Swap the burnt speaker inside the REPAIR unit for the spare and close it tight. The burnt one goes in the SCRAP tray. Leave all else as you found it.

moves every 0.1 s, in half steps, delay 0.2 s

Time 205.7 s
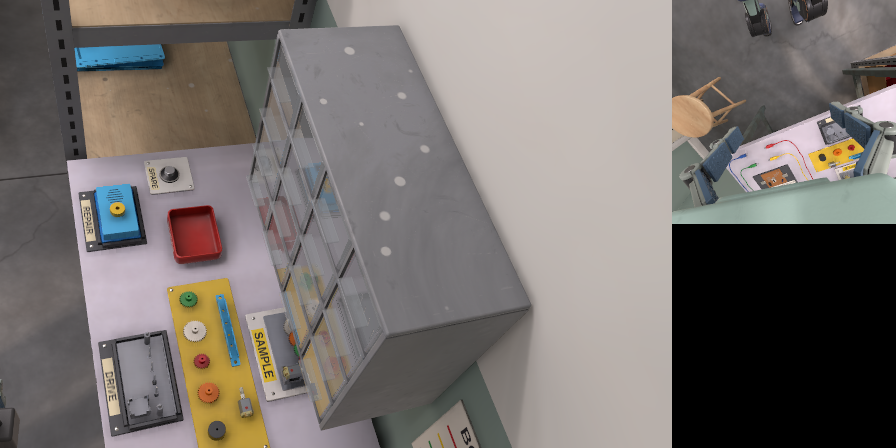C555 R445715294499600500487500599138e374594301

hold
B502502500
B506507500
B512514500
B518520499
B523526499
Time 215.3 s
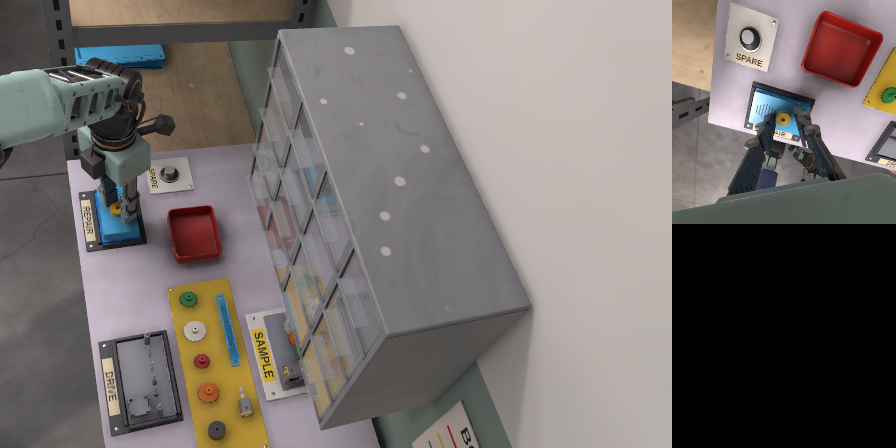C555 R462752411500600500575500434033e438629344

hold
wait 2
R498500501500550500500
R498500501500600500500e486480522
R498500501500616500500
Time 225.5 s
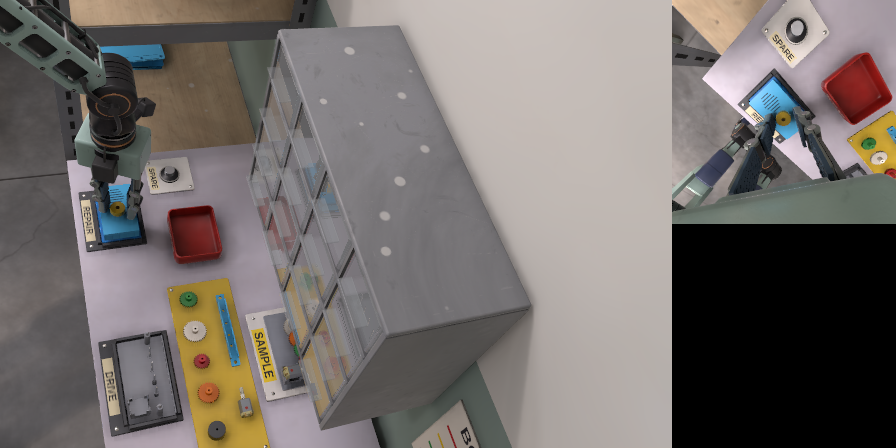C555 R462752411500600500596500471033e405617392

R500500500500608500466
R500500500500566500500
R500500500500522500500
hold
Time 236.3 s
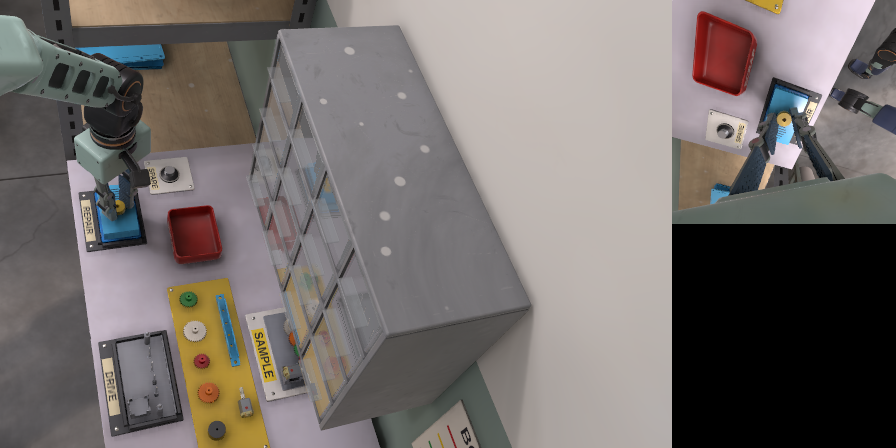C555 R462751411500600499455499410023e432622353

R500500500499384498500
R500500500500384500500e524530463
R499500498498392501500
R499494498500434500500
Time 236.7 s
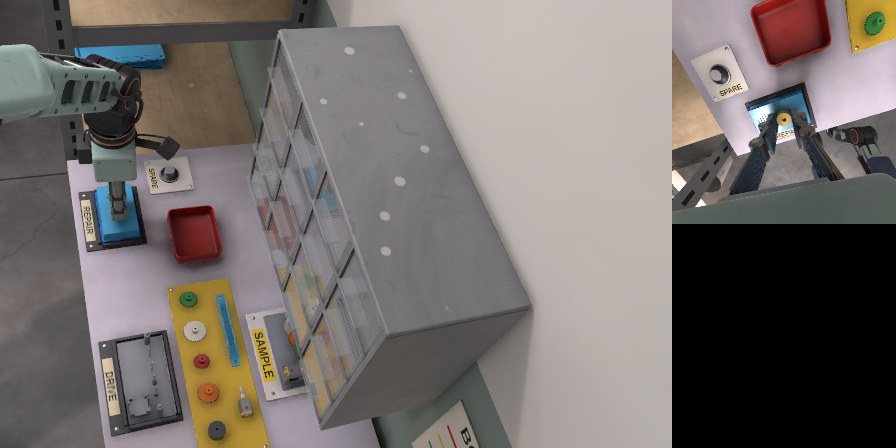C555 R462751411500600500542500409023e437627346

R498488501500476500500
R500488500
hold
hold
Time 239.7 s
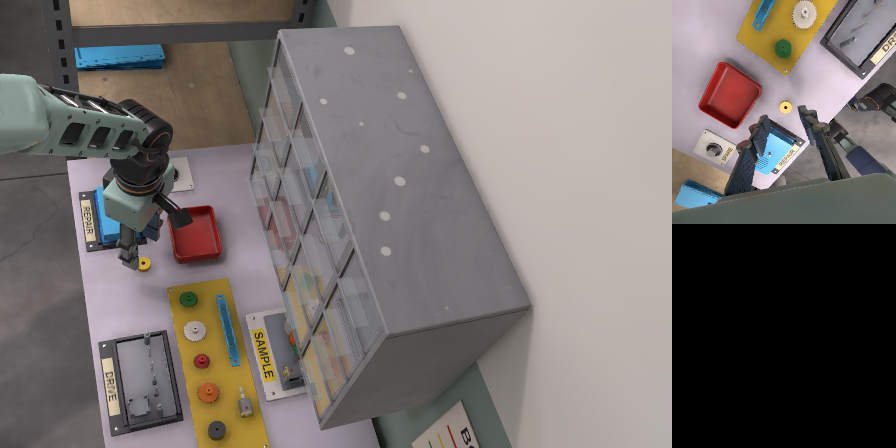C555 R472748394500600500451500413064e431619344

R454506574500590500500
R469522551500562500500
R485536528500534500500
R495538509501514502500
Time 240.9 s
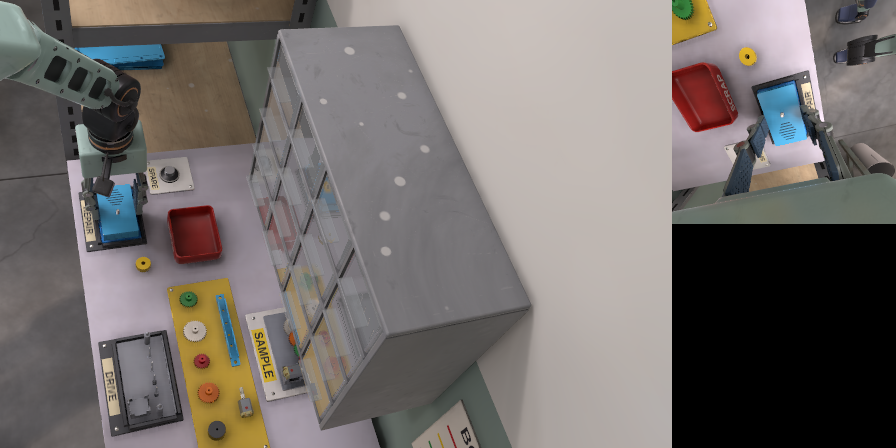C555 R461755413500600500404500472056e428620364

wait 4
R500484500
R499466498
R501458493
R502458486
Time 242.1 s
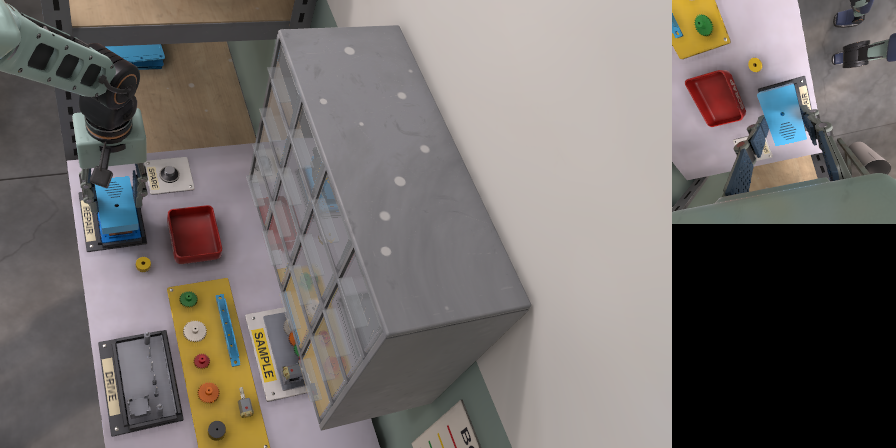C555 R461745406500600500404500472055e423612355

R517500389
R516504396
R512518416
R507534443
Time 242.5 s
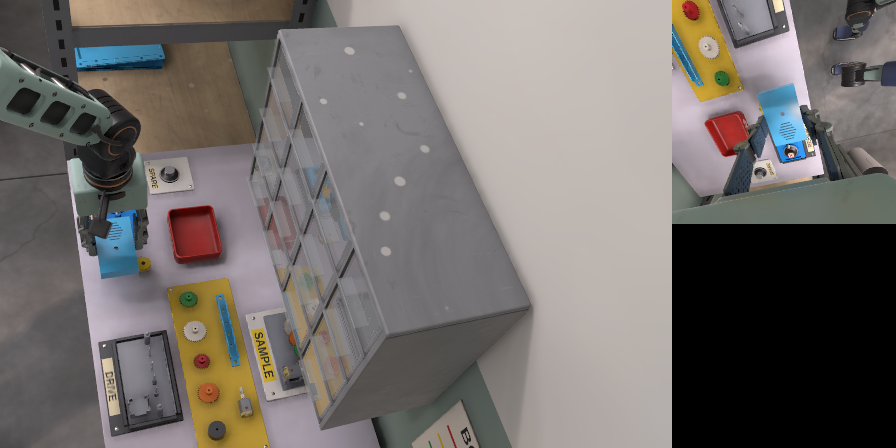C555 R465745383500600501404500472055e421609341

R505550471
R503554492
R500544500
R498526501499500498517
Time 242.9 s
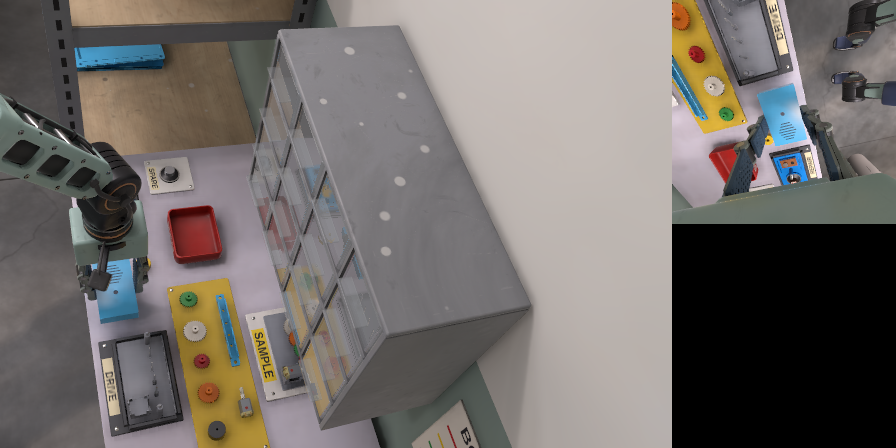C555 R466753373500600501404500472055e426614339

R499510498
R500502500
hold
hold
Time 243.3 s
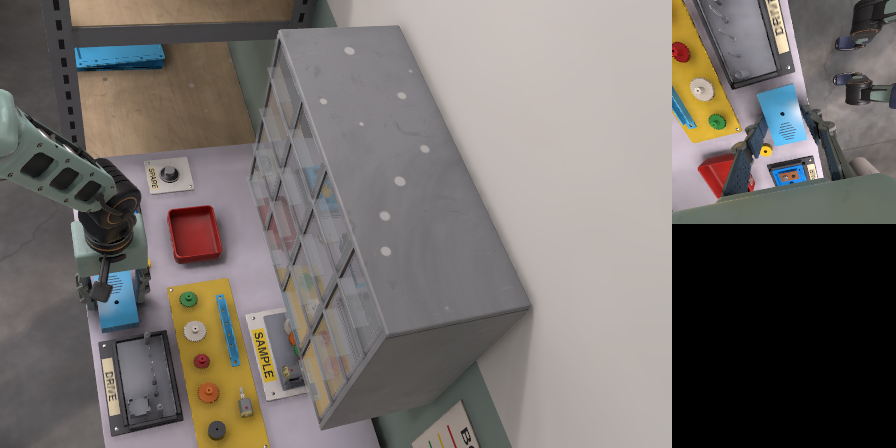C555 R466758372500600500404500472072e428615341

hold
R500478500
R500456504500500500467
R495446522
R494452546
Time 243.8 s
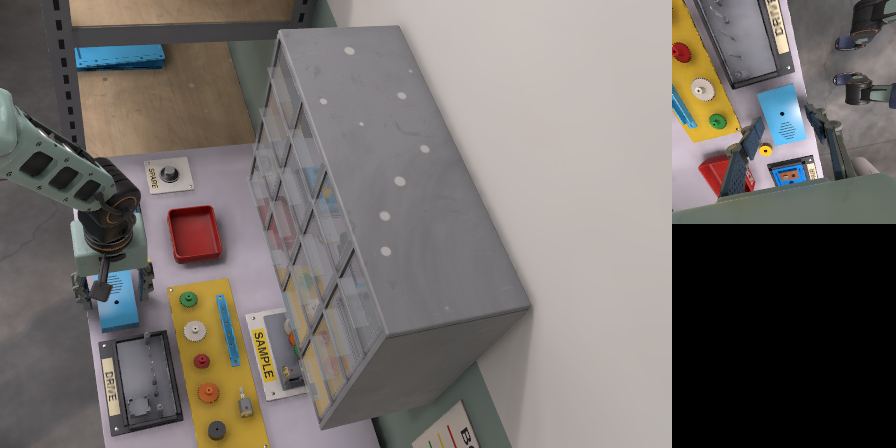C555 R466755373500600500404500472073e425613340

R488472580
R482490607
R479500620
R480500617
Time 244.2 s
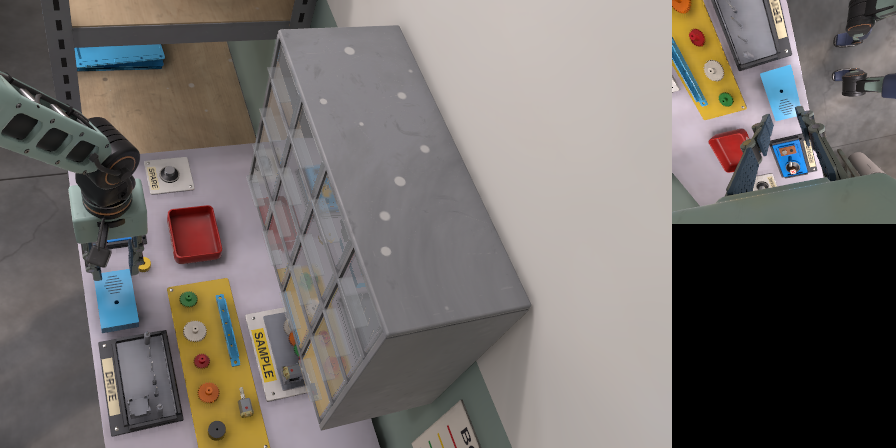C555 R465747382500600500404500472040e422610344

R483500609
R484504599
R489512568
R493518535
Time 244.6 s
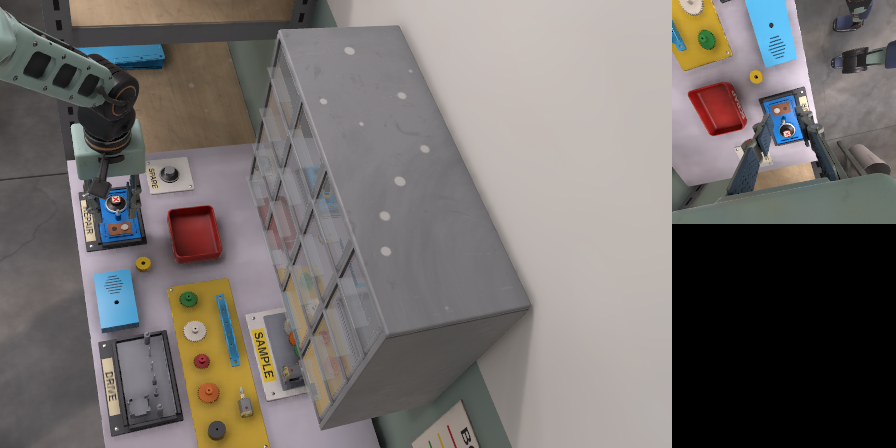C555 R460747411500600499404500472040e424615362

R499512512
R501504502
hold
hold
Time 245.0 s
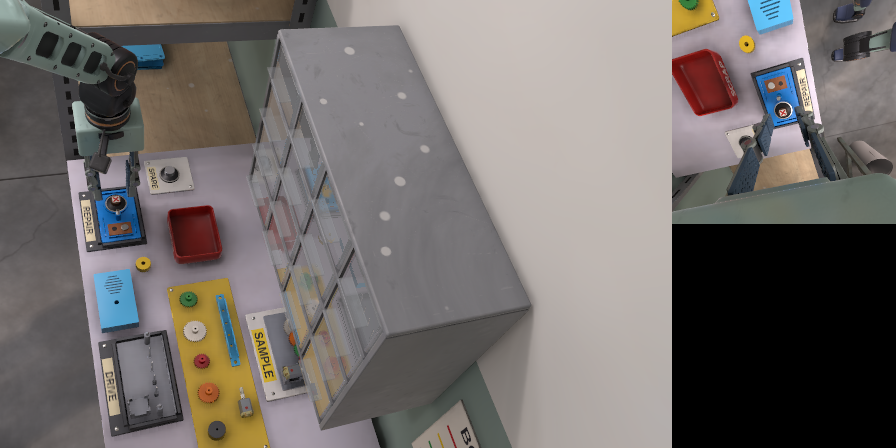C555 R459750418500600499404500472040e425618366

hold
R502516499500500500489
R504530498
R502530499
R500522500
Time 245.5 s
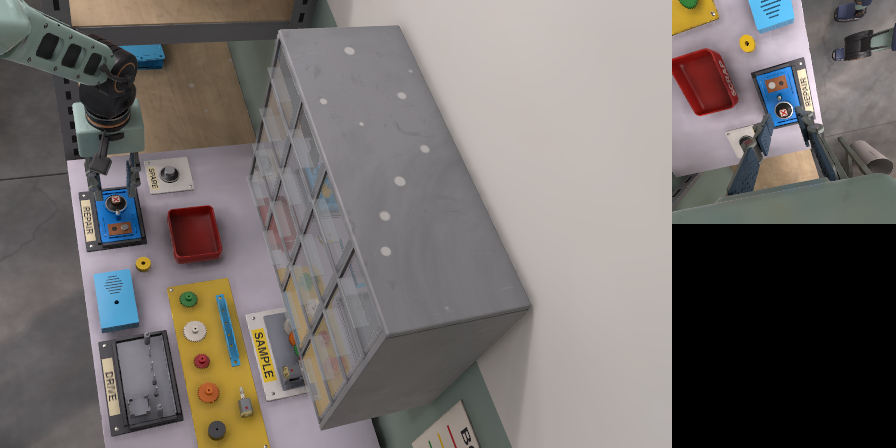C555 R459752418500600499404500472038e426620366

R500512500
hold
hold
R500500500500500500471
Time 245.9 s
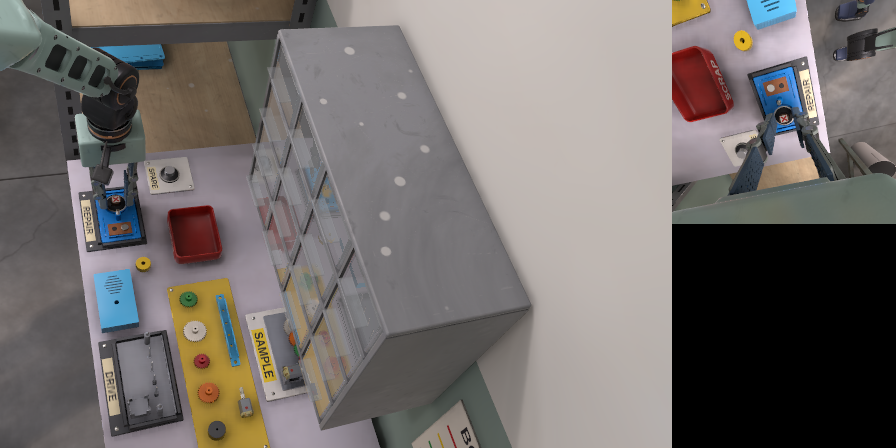C555 R460756418500600500404500472029e427621367

hold
hold
hold
hold
hold
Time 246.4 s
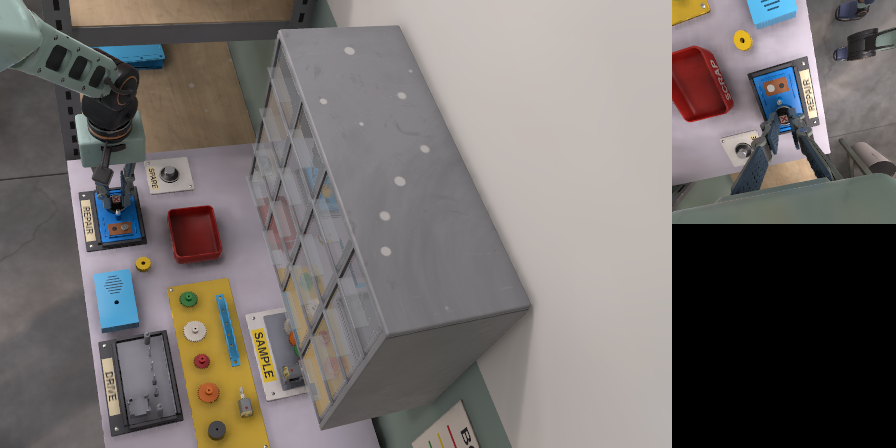C555 R460756418500600499404500472017e427621367

hold
hold
R502480499
R505460497500502500500
R522452491500510500500
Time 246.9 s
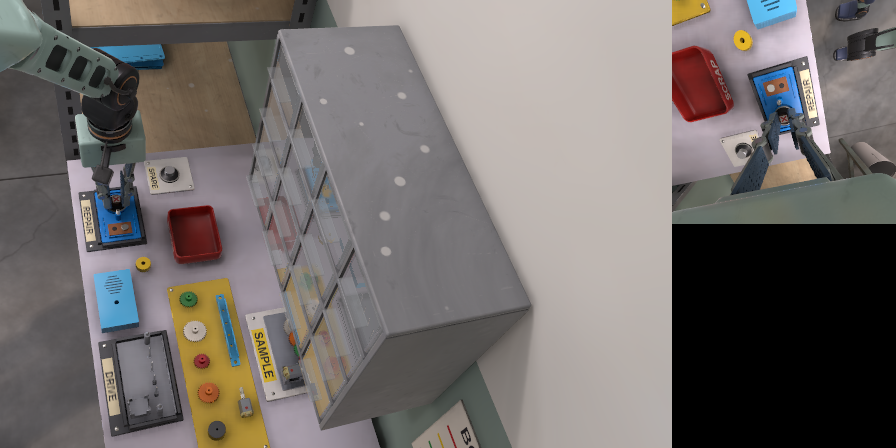C555 R460756418500600499404500472016e427621367

R547458488501520502500
R582474477501534502500
R606492470500544500500
R609502468500546500500
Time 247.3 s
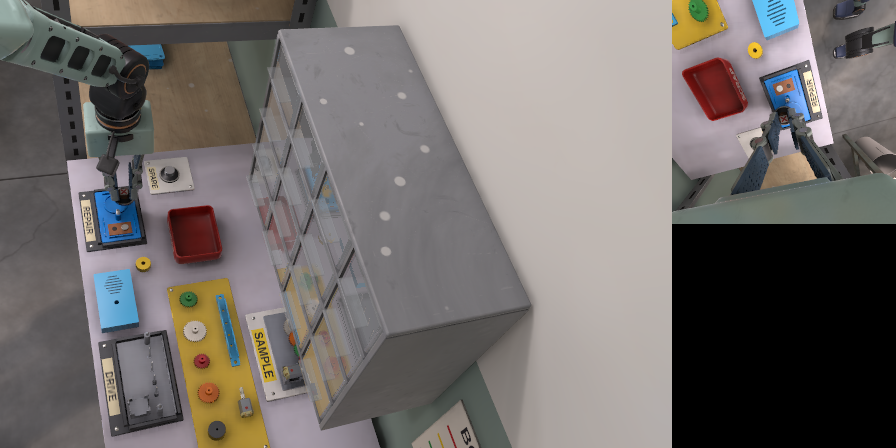C555 R465747416500600500402500480016e426618364

R599504471502542499500
R571512481501530497500
R539520489499516498500
R514516497499508498500
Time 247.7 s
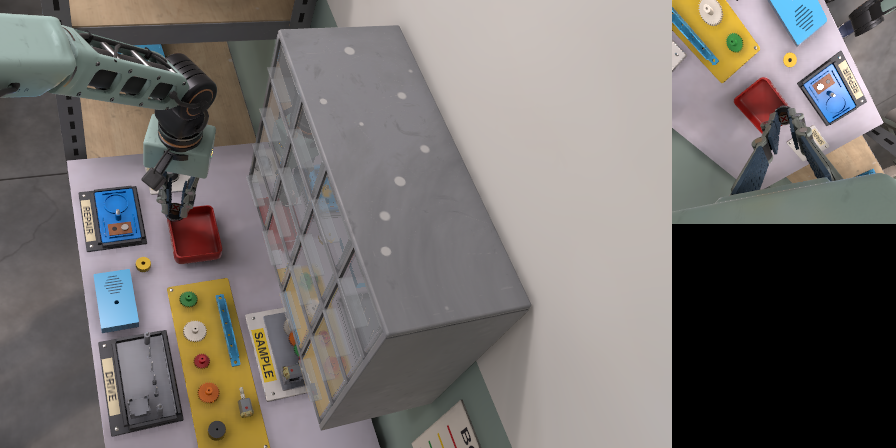C555 R490746409499600500401499516016e434628362

R504506498
hold
hold
hold
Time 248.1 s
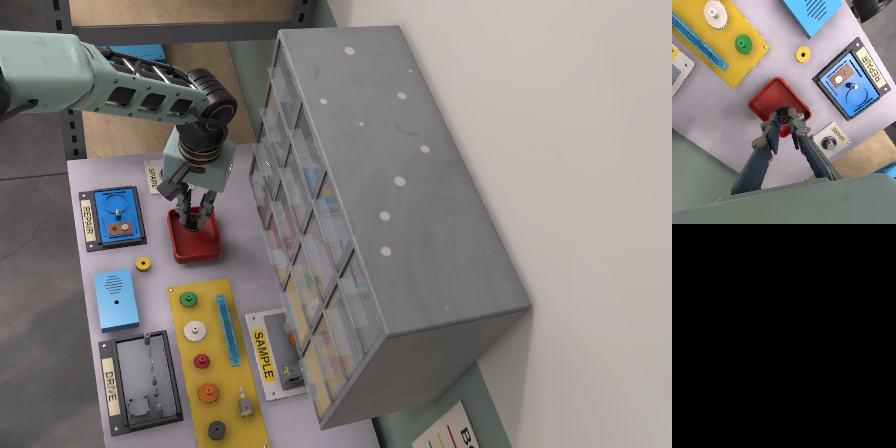C555 R493749408500600500402500521016e435630362

R499512498
R500526496
R501534497
R500532500
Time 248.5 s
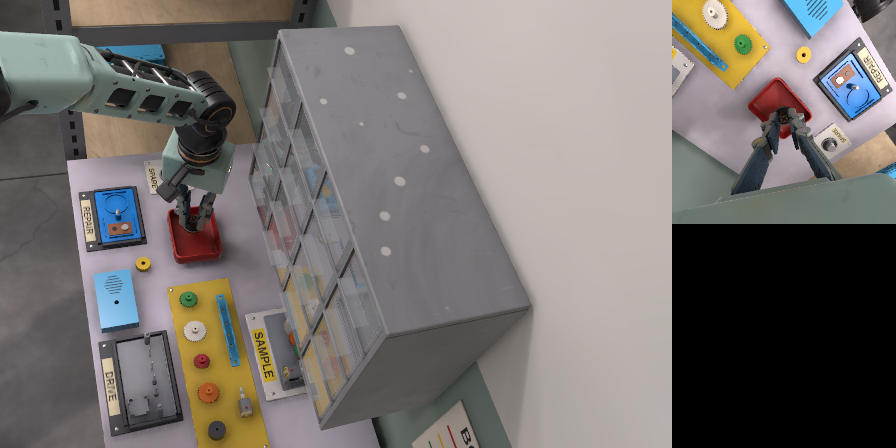C555 R493752407500600500402500521016e436632363

R500524500
R500516500500500500510
R500508500
hold
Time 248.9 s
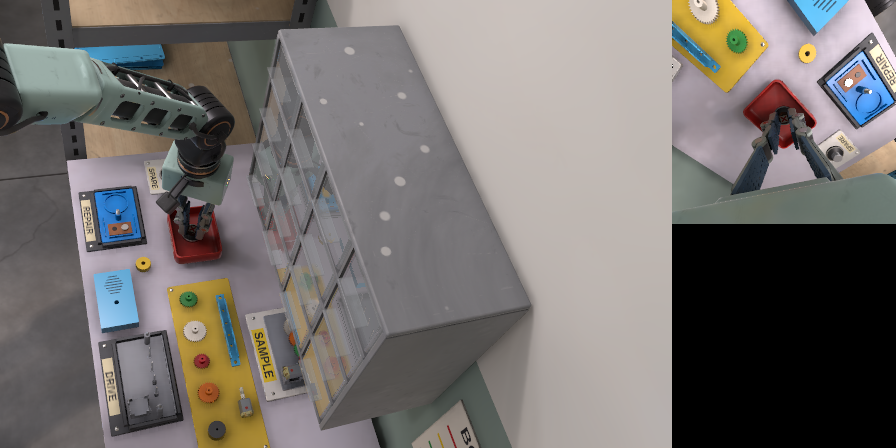C555 R493757407500600500402500521017e438635363

hold
hold
hold
R500476500e495486489
R499454503500498500513e489476487
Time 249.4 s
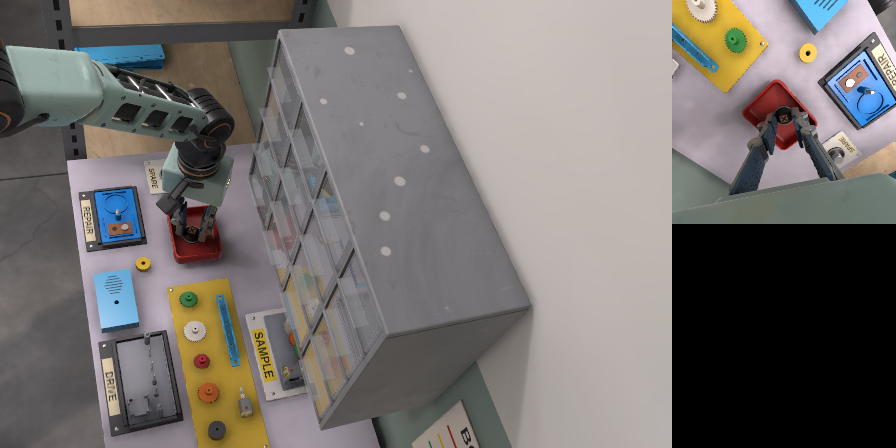C555 R493758407500600500402500521026e438635363

R490450521500494500500e484474499
R479462544500490500500
R467478579500484500500
R456492604500476500500
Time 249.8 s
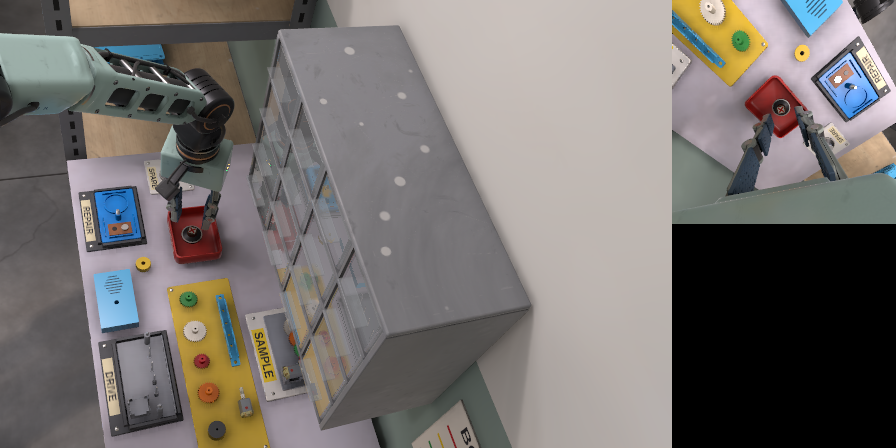C555 R492749410500600500402500518039e436631362

R453502608500476500500
R459506594500480500500
R473514562500486500500
R486524531500492500500
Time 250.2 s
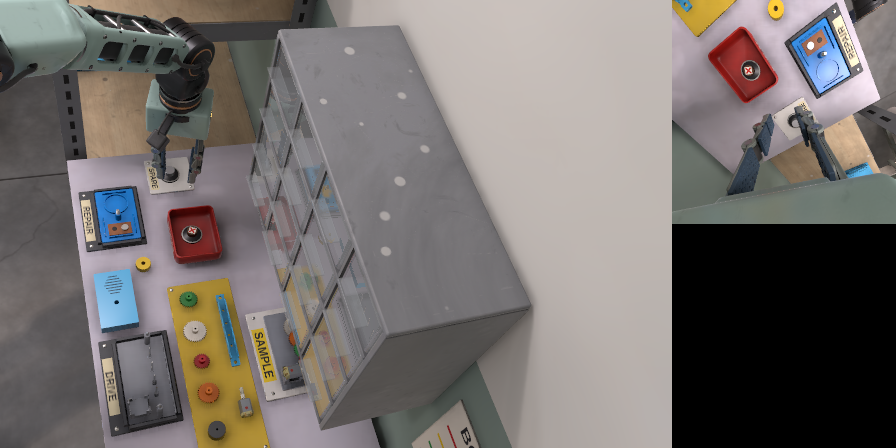C555 R482748434500600500400500500039e432634376

R496518511
hold
R500500500
hold
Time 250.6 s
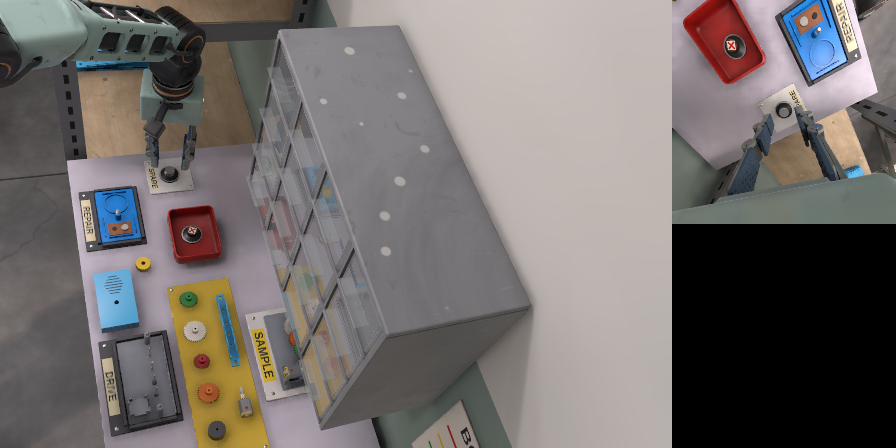C555 R480751438500600500400500497039e432637379

hold
hold
R499516498500500500489
R499530498
R499532498
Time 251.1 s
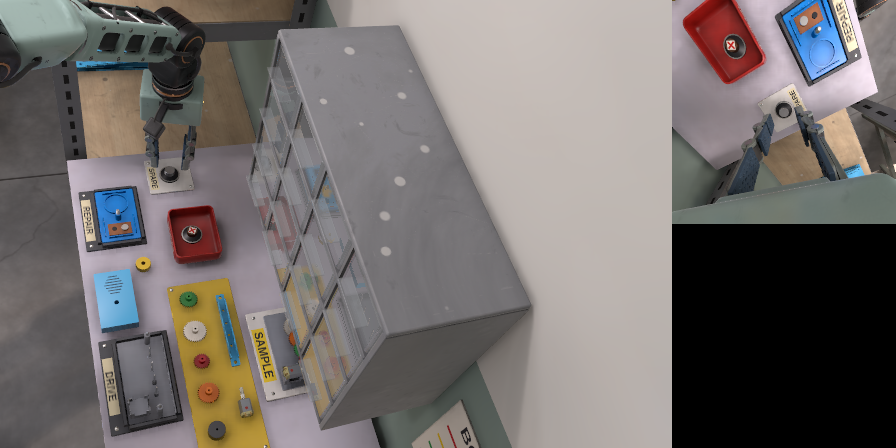C555 R480752438500600500400500497038e432638379

R500524500
R500512500
hold
hold
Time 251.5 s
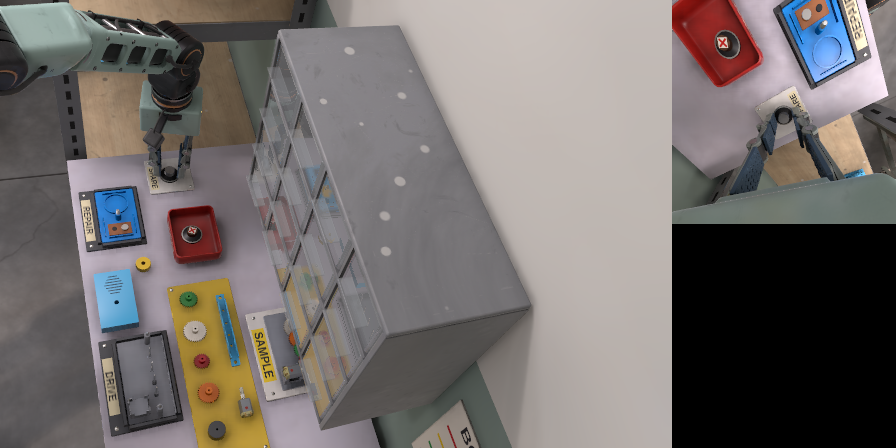C555 R480758438500600500400500497028e433640380

R500500500500500500471
hold
hold
hold
hold
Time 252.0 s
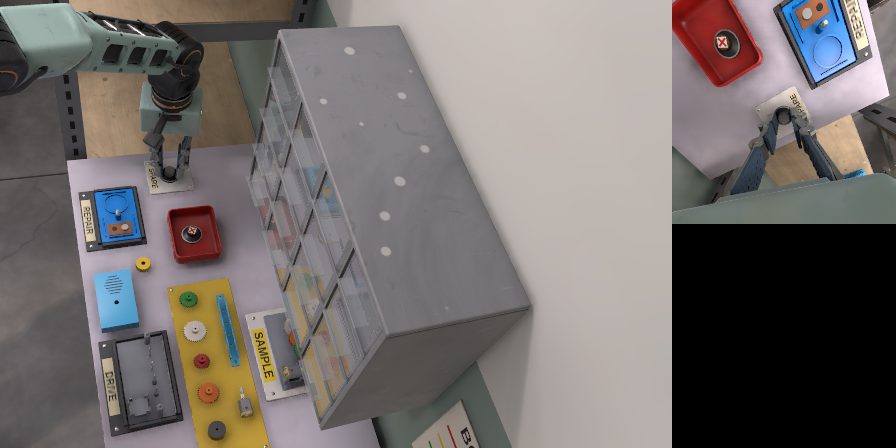C555 R480758438500600500400500497017e433641380

hold
hold
hold
R499480498502500499500
R497460495504498500500
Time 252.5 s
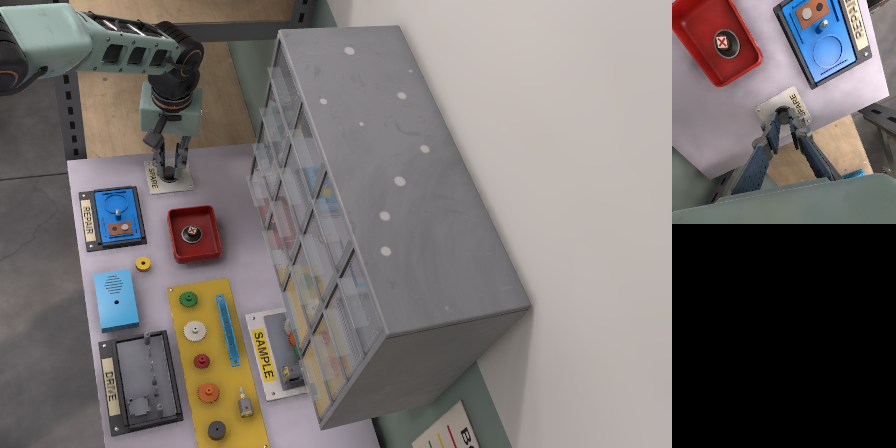C555 R480758438500600500400500497016e433641380

R488446484507494501500
R472448469508490503500
R450466449508484503500
R436486434508478503500
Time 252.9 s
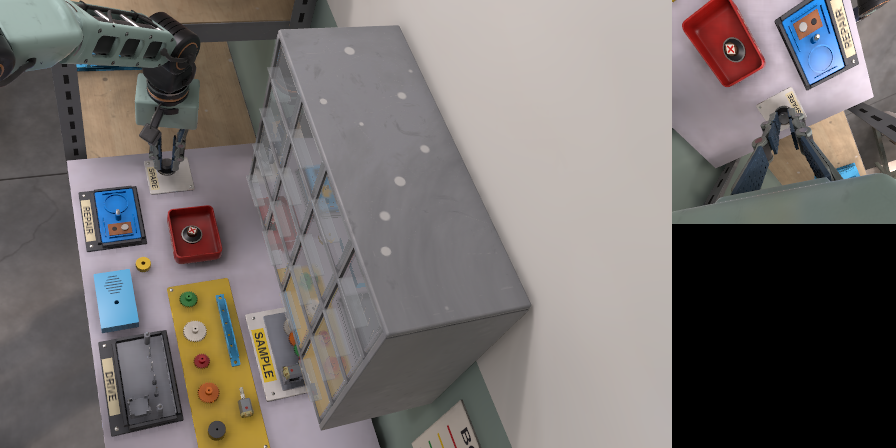C555 R478749436500600504400500493016e432634376

R431500429508476503500
R438508437506478504500
R459522458504484503500
R480532478501492502500
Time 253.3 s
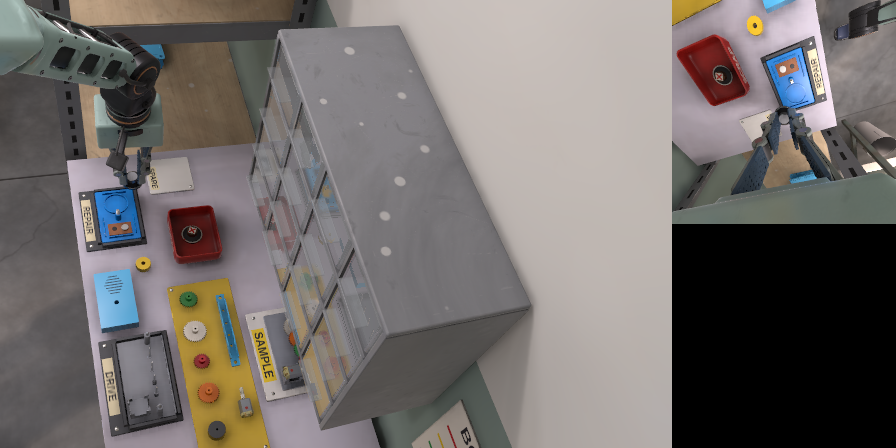C555 R462746420498599511403501476016e427618359

R492534493
R497528499
R500516500
hold
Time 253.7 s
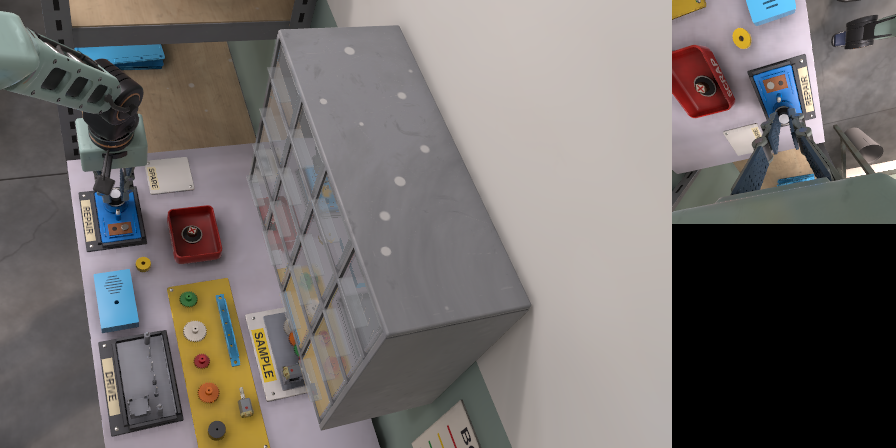C555 R459753417497599512404500472016e429620358

hold
R500500500
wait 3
R500502500
R500504500
R500506500
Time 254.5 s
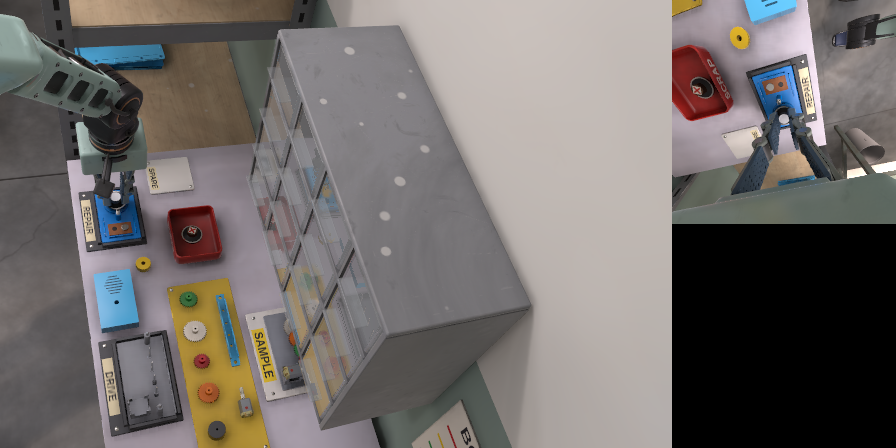C555 R459754417497599512404500472016e429620359

R500506500
R501506497
R501504497
R499504498495500498500
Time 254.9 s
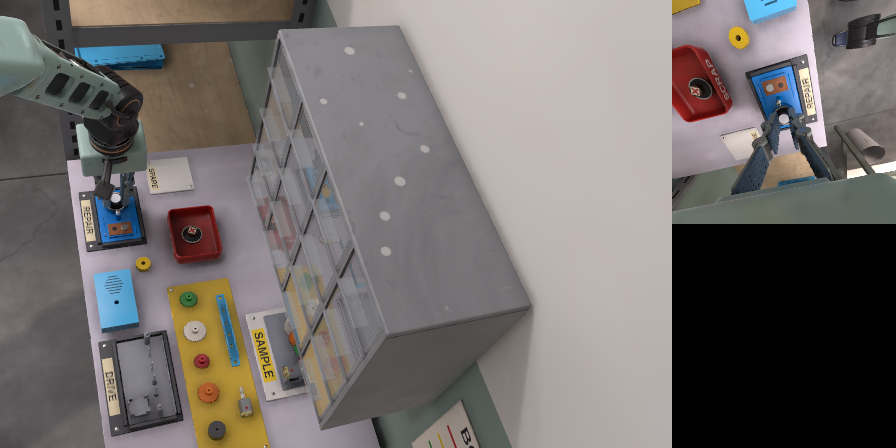C555 R459755417497599511404500472016e430621359

R498504501487500497500
R499504503484500495500
R499504503487500495500
R499502503492500497500
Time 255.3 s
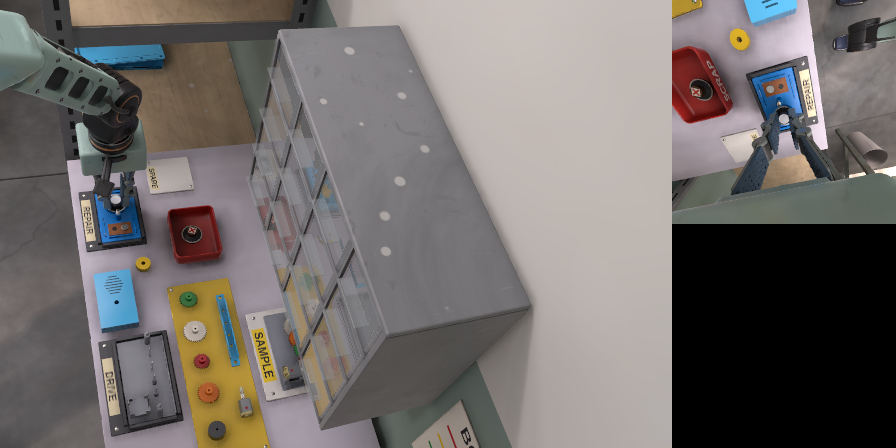C555 R459756417498600505404500472016e428621365

hold
hold
R500502500500500500514
hold
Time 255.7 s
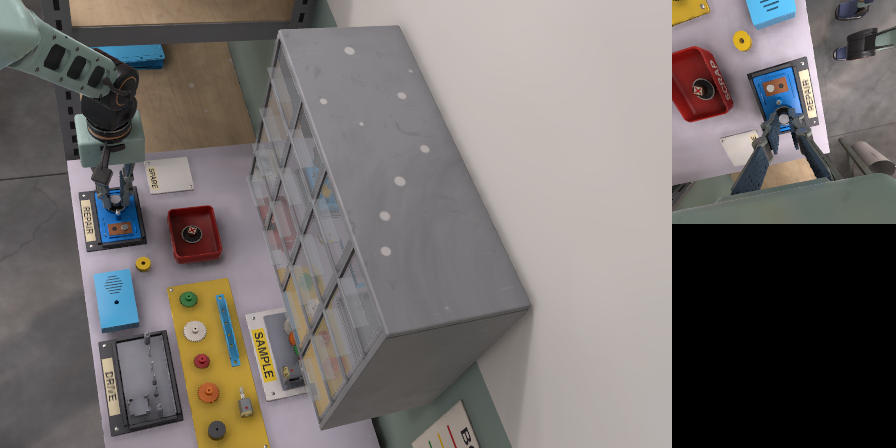C555 R459756418500600500404500472016e427621367

hold
hold
R500496500
R501480497
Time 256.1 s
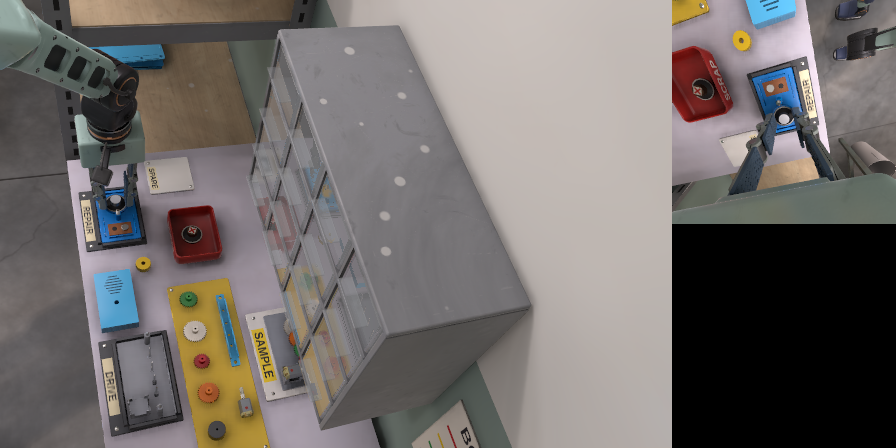C555 R459756418500600500404500472030e427621368

R502462490500500500540
R506458466500500500540
R508468440500500500540
R514482411500500500539
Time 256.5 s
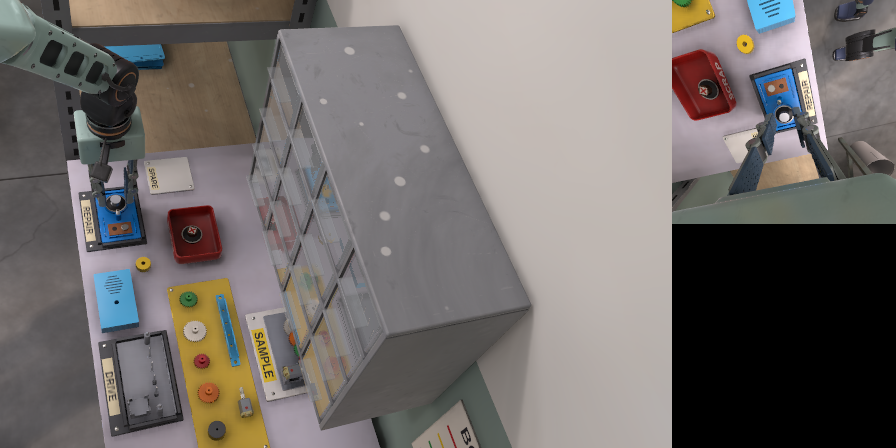C555 R460750416500600500404500472032e424616364

R517494391
R520500383
R520502383
R518506397
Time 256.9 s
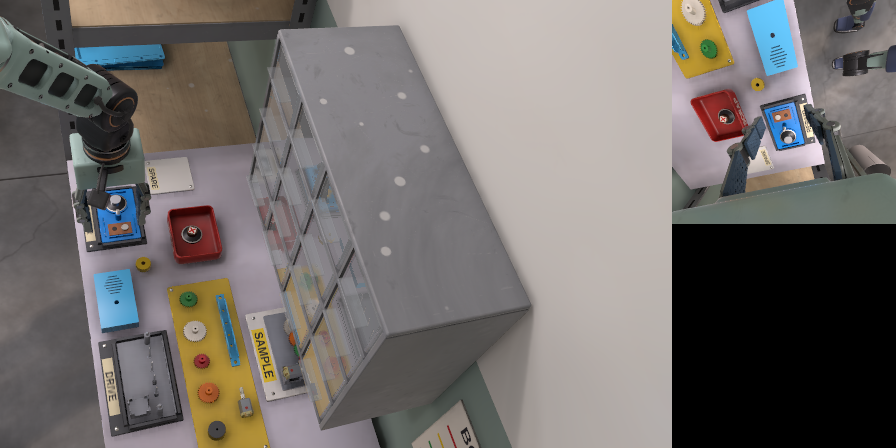C555 R463747395501600500404501472076e423611350

R513512413
R509522446
R505530478
R502522495
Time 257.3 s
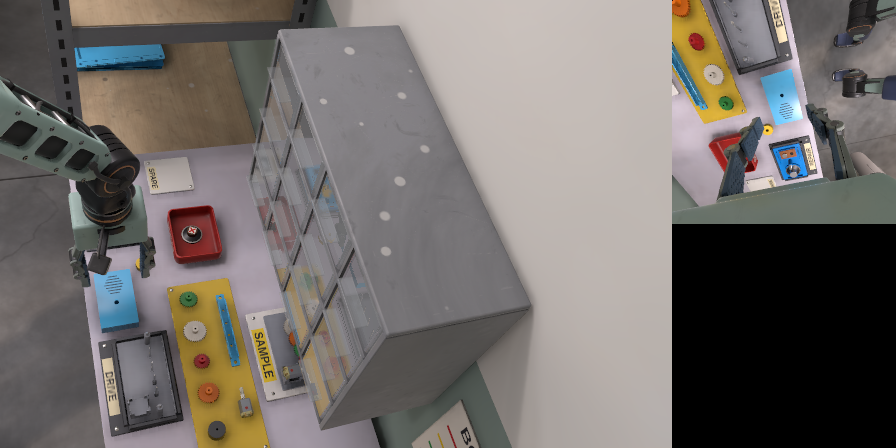C555 R466748376500600501404500472076e422610341

R500508500
hold
hold
hold
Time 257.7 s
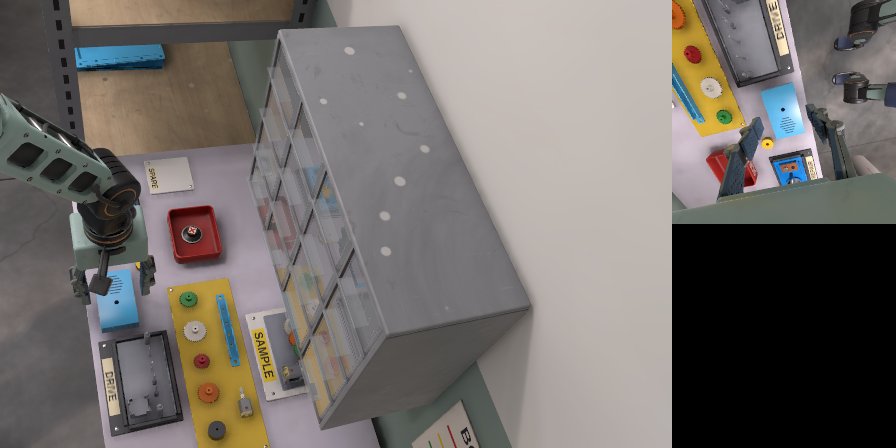C555 R466753373500600500404500472076e425612340

R499512498500500500497
R500526496
R501528497
R500520500
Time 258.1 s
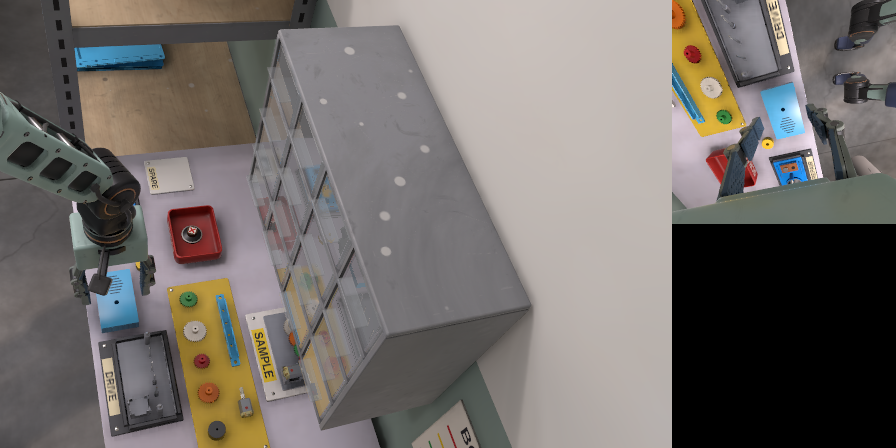C555 R466755372500600500404500472073e426614341

hold
hold
R499500498
R500502500500500500460
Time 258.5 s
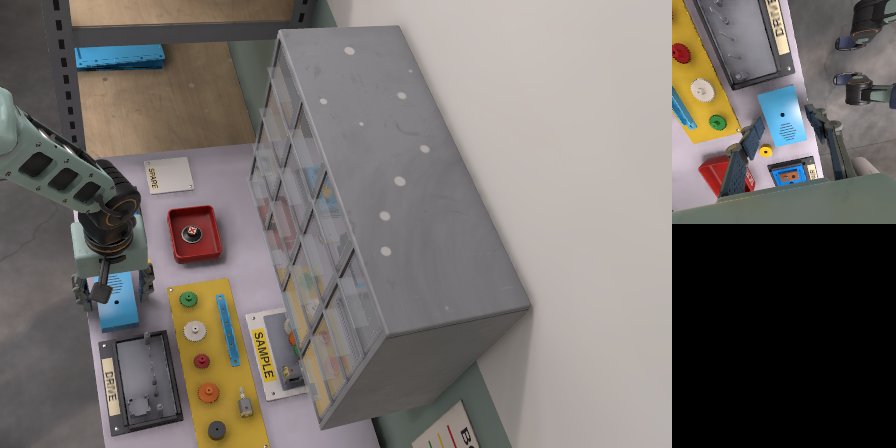C555 R466758372500600500404500472073e428615341

R500500500500500500460
R500500500500500500460
R500500500500500500460
R500500500500500500490
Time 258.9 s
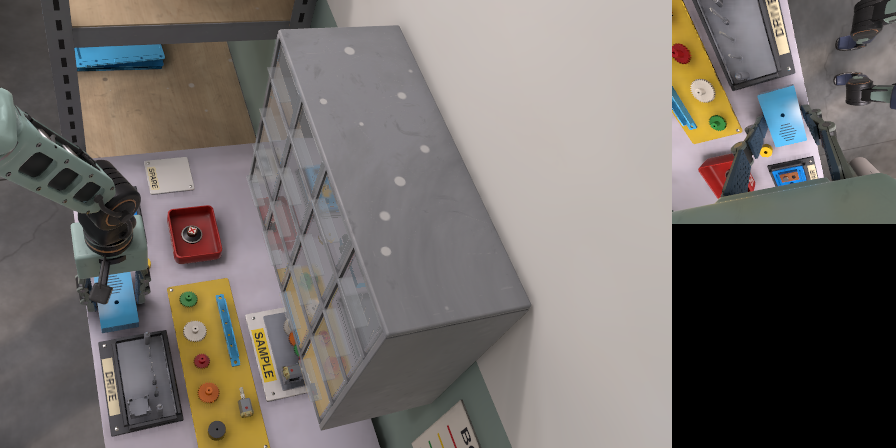C555 R466758372500600500404500472056e428615341

R500500500500500500490
R500500500500500500490
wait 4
R498480501
R498458505
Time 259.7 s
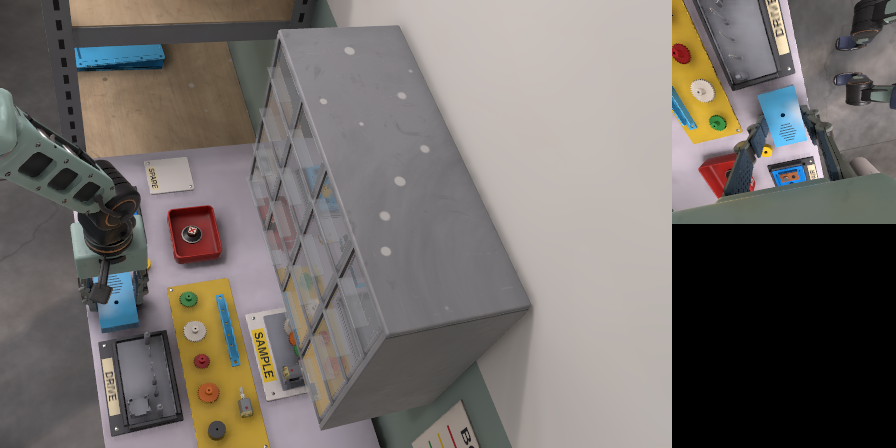C555 R466758372500600500404500472055e428615341

R497444517
R494442534
R493458562
R490480588
